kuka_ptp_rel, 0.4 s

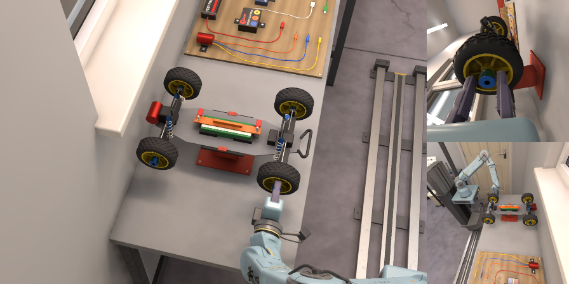R joints -30 57 -38 121 -96 71 58, 485 -189 113, -1 -100 0, 4 0 -100, 33. Torso joints 494. Base. Camera 473 459 1301, 14 -54 -83, -97 -23 -2

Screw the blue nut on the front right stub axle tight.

PTP_REL {A1 -1.84, A2 0.01, A3 -2.00, A4 2.13, A5 0.50, A6 -1.67, A7 -42.02}
